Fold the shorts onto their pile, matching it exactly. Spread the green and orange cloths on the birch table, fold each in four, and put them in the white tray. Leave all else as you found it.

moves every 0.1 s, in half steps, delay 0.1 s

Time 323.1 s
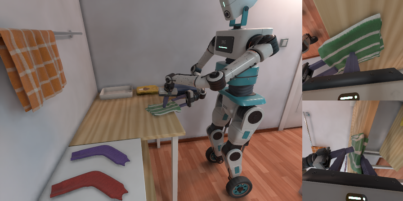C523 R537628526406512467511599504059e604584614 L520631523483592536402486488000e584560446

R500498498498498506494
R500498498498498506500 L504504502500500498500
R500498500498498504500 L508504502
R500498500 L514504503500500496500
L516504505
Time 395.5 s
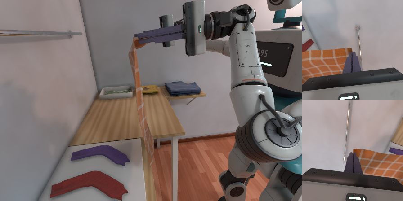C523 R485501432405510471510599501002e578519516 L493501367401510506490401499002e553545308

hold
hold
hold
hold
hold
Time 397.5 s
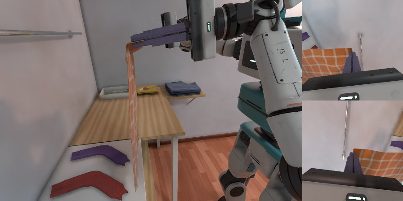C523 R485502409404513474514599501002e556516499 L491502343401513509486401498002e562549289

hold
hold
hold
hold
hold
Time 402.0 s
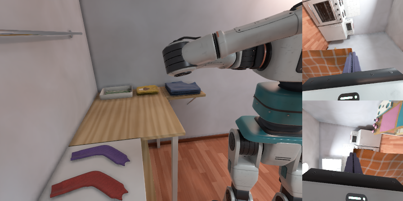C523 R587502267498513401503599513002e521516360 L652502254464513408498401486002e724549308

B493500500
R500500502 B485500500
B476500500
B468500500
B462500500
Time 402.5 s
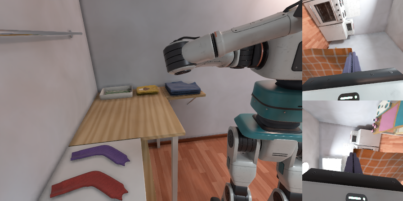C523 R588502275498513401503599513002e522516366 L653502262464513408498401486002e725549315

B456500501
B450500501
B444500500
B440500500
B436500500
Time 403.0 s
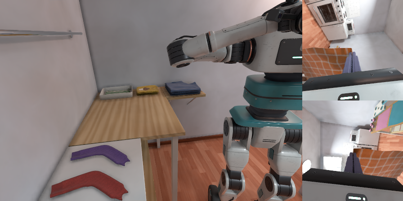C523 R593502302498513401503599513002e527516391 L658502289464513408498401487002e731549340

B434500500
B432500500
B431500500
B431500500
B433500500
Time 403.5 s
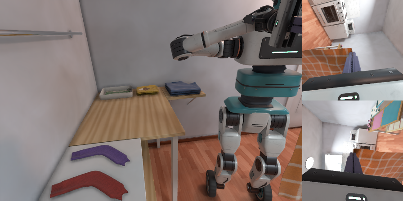C523 R600502339498513401503599513002e534516428 L666502326464513408498401487002e738549377

B435500500
B437500500
B441500500
B445500500
B451500500
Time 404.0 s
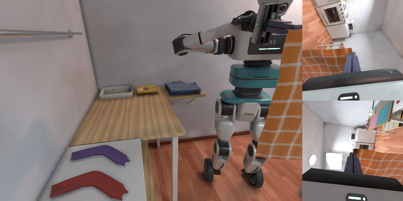C523 R607501374498513401503599513002e541516463 L673501361464513408498401487002e745549412

B457500500
B464500500
B470500500
B478500500
B486500500
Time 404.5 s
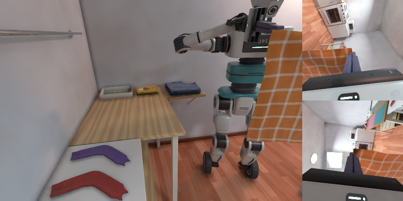C523 R611502394498513401503599513002e545516486 L677501382464513408498401487002e749549435

B494500500
B499500497
B501500490
B502500482
B502500474
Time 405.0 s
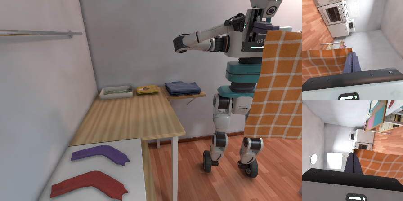C523 R609502397496513401503599513002e546516491 L674502384462513408497401487002e748549437

R498500500 L498500500 B503500467
B504500460
R498500500 L498500500 B505500453
B505500446
R498500502 L498500502 B505499440
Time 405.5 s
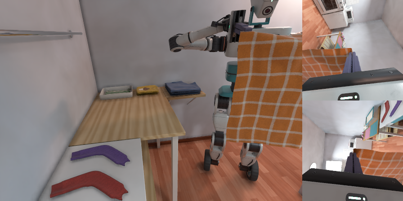C523 R589502407481513403505599513002e540516507 L651502383449513415495401487002e734549425

L498500502 B506499435
B507500431
B507500427
R500500500 L500500500500502500500 B507499424
B508499422
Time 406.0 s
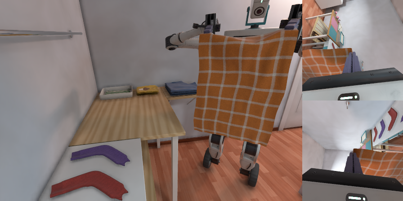C523 R557502430456513411508599511002e537516539 L611502391428513432492401489002e703549410

B508500420
R500500498502502500500 B508500419
R502500500 B508499420
B508499421
B507499422
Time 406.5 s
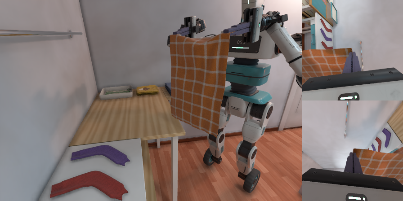C523 R530502467431514429511599508002e544515575 L569502413410513458489401492002e663549402

B507500424
B507500428
R500500498 B507500432
B506499437
B506499442
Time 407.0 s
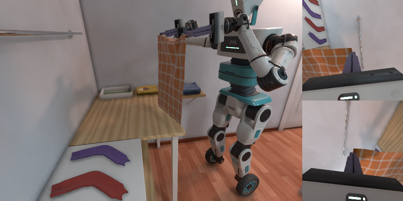C523 R516502505414514452513599505002e561515606 L538502443402513484487401495002e625549407

B505500448
L502500498 B504500454
L502500496 B504500461
R500500498 B503500469
R500500498500500500500 B502500477
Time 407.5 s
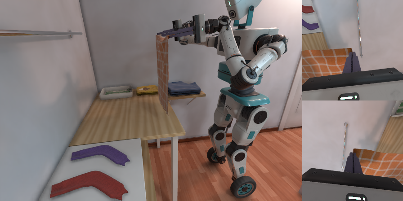C523 R513502532406514468514599502002e576515624 L524501466401513502487401498002e601549415

B502500484
R500500498 L502500498 B501500492
hold
R500500498
hold
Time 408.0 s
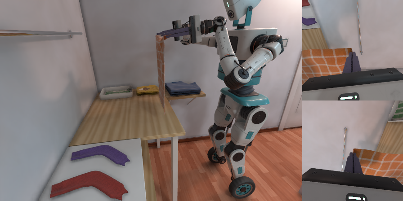C523 R513502537405514472514599502002e581515628 L521502471401513506487401498002e595549418

L500500500
hold
hold
hold
hold
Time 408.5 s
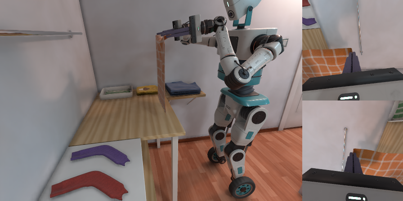C523 R513502537405514472514599502002e581515628 L521502471401513506487401498002e595549418

hold
hold
hold
hold
hold
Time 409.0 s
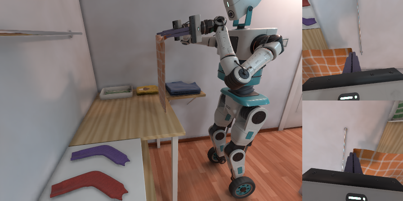C523 R513502537405514472514599502002e581515628 L521502471401513506487401498002e595549418

hold
hold
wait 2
B501500500
B509500500
B522500500
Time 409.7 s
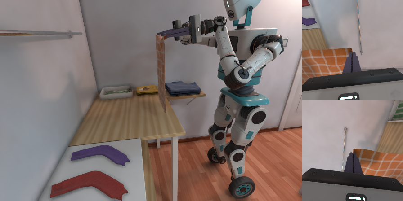C523 R513501537405514472514599502002e581515628 L521501471401513506487401498002e595549418

B536500501
B547500501
B554500500
B558500500
B558500501
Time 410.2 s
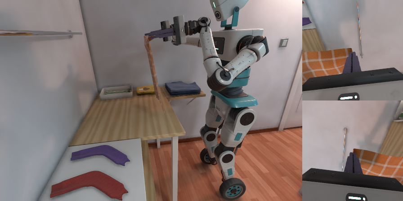C523 R489502534405514472514599502002e560515625 L497502468401513506487401498002e575549416

B554500501
B546500501
B536500500
B523500500
hold
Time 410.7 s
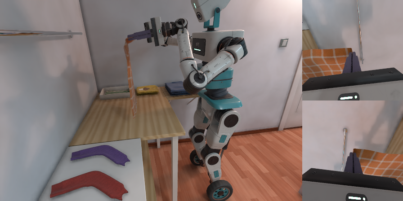C523 R463502530405514471514599502002e532515621 L471502465401514506486401498002e547549412

hold
hold
hold
hold
hold
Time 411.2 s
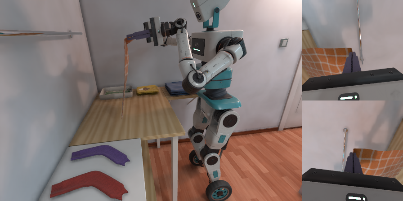C523 R463502530405514471514599502002e530515621 L471502465401513506487401498002e546549412

hold
hold
hold
hold
hold
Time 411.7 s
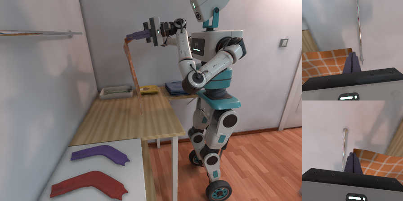C523 R462502530405514471514599502002e530515621 L471502464401513506487401498002e545549412

hold
hold
hold
hold
R484502499 L484502499
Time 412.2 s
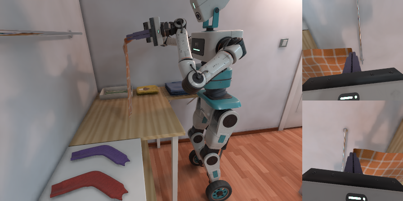C523 R462502530405514471514599502002e530515621 L471502464401513506487401498002e545549412

R468502495 L468502495
R458504494 L460504494
R456502494 L456502494
R454502496 L454502494
R452504496500500498500 L452502494500500498500
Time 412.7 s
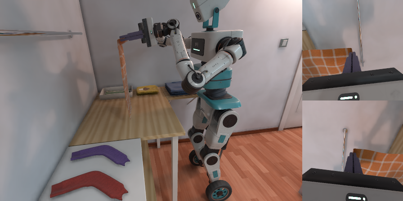C523 R453502529405514471514599502002e528517619 L461502463401514506486401498002e545550412

R448504494 L448504494
R444504495 L444502493
R442504493 L442502491
R442504493500498500500 L442504493500500500500
R442504493e489496482 L442504493
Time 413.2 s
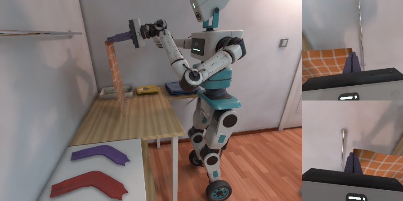C523 R437503527405515471515599502002e525518614 L445503461401515506485401498002e543548415

R440504495500500498500 L440502493
R440502493 L440502493500500498500
R440504493 L440506491
R440504495 L440504491
R440502495 L442504493
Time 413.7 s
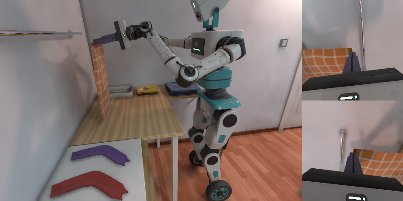C523 R420505525406516471516599502002e521518607 L428505459401516506484401498002e539544419

R442502493 L444502493
R446502493500498498500 L444502493
R448502494 L446502493500498498500
R450502494 L450502494
R452502494 L454502494
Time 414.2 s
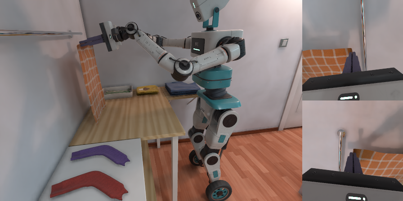C523 R404506523406517470517599502002e517517597 L412506456402517505483401498002e535538425

R456502496 L456502494
R460502496 L460502496
R466500498 L468500495
R482500497 L482500497
R496498498
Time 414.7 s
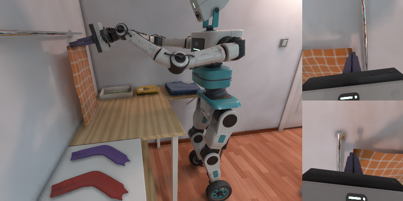C523 R393506522406517470517599502002e514515586 L401506455402517505483401498002e531531432

hold
hold
L500500500
hold
hold
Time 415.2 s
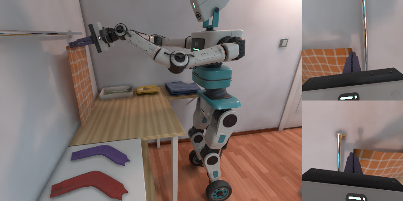C523 R393506522406517470517599502002e514515585 L401506455402517505483401498002e531531432

R502500500
hold
hold
hold
hold
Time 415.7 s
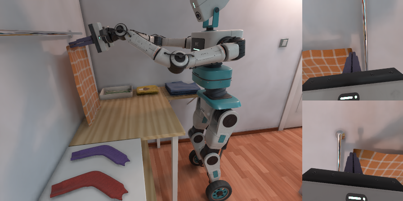C523 R393506522406517470517599502002e514515586 L401506455402517505483401498002e531531432

hold
hold
hold
hold
hold
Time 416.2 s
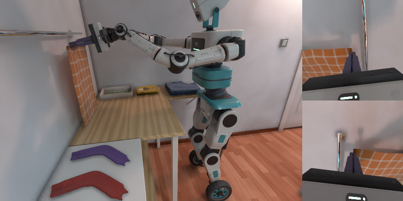C523 R393506522406517470517599502002e514515586 L401506455402517505483401498002e531531432

hold
hold
hold
hold
hold
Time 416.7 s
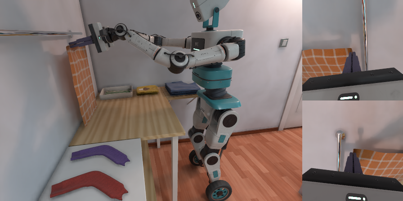C523 R393506522406517470517599502002e514515586 L401506455402517505483401498002e531531432

hold
hold
hold
hold
hold
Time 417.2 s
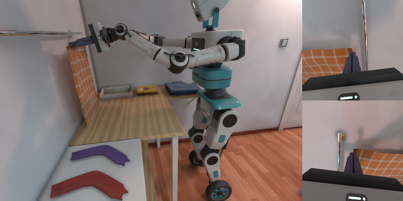C523 R393506522406517470517599502002e514515586 L401506455402517505483401498002e531531432

hold
hold
hold
hold
hold
